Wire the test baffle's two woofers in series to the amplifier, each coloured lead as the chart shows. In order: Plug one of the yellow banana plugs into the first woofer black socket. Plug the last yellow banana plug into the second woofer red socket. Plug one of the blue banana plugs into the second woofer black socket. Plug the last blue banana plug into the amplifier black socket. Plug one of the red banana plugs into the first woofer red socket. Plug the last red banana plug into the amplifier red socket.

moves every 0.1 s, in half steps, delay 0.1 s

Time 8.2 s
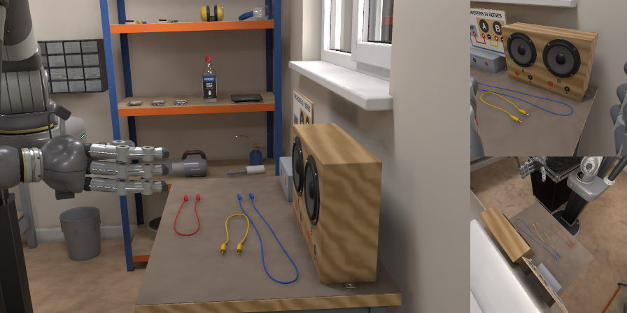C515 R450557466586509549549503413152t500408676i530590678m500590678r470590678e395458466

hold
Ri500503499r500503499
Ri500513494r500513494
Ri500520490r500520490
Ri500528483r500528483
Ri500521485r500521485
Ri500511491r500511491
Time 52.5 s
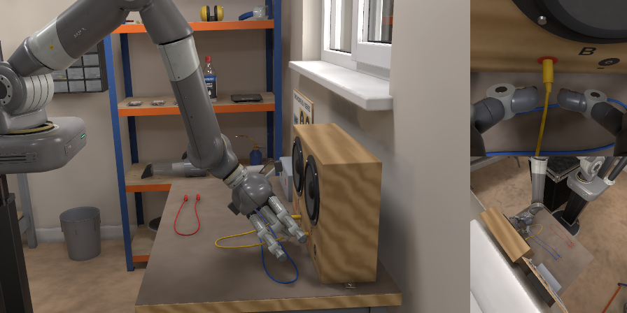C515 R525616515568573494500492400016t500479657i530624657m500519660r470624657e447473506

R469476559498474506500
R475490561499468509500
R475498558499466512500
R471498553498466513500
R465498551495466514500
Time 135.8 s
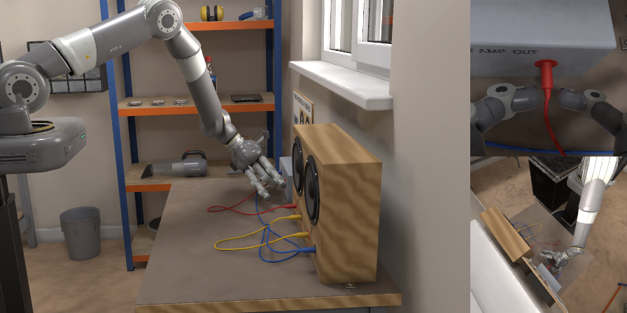C515 R527622614568573491496491400016t500479658i530621661m500519660r470625657e447491574

R484476501t500484501i500503497m500517501
R472456502t500485501
R457442501i500503497
R446436500502500504500i500503497
R435434497503500512500i500503497
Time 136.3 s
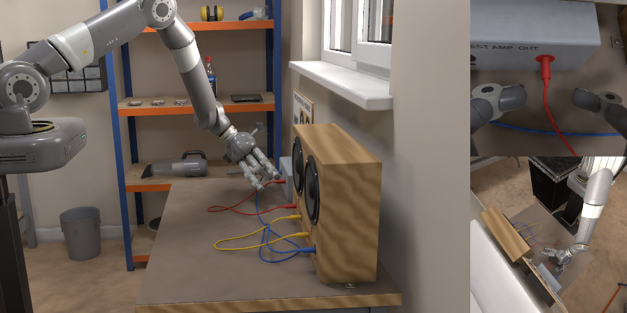C515 R519612614568573492497492400047t500464659i530619662m500535661r470625657e441478572

R433432494504498515500i500503497e466424455
R431432492506496519500i500503497
R431434492505496521500
R430434494505496521500i500505496
R432436495505496521500
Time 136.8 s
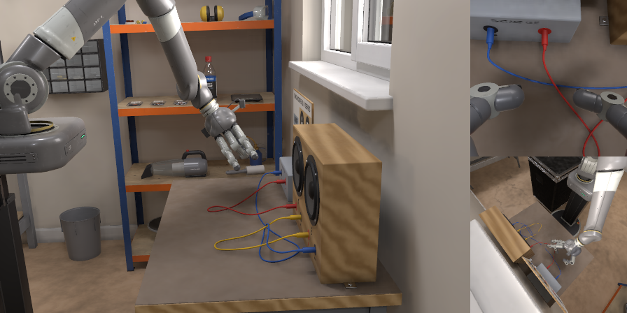C515 R500593613557582498501497400049t500463659i530616665m500536661r470625657e429457559

R439440495503496520500i500505496
R449450495504498515500i500505496
R460464498503500510500i500504496
R476478500
R491492499498500503500i500504496
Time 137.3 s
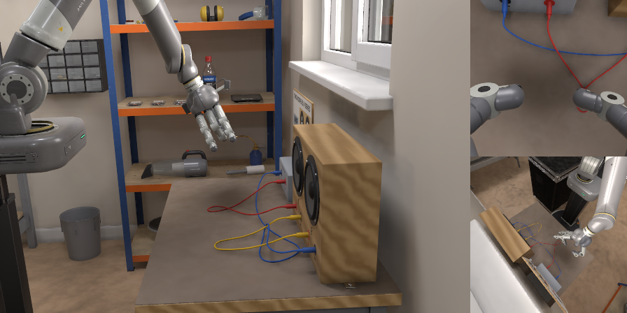C515 R485580612546589502503501400049t500463659i530621660m500536661r470625657e420447550

hold
hold
R500500500
hold
hold
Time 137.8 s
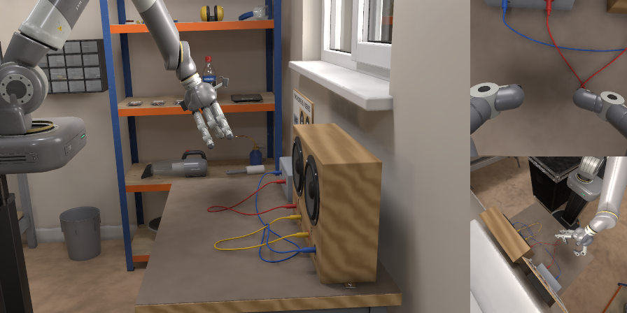C515 R484579612546589501503500400049t500463659i530621660m500536661r470625657e420448550

hold
hold
hold
hold
hold
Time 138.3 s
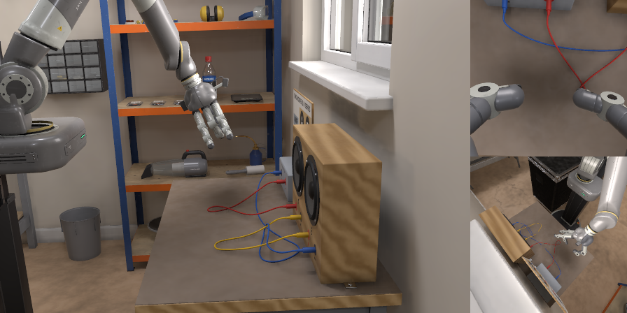C515 R484579612545589501503500400049t500463659i530621660m500536661r470625657e420448550

hold
hold
hold
hold
hold
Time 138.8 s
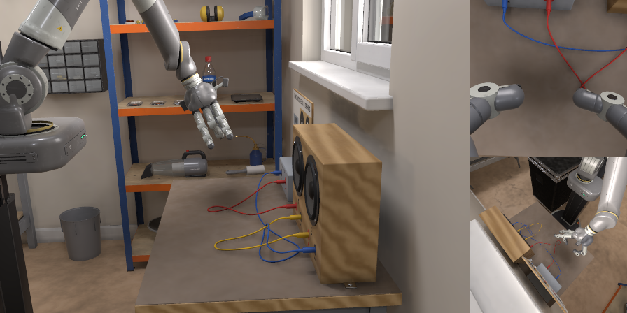C515 R484579612545589501503500400049t500463659i530621660m500536661r470625657e420448550

done
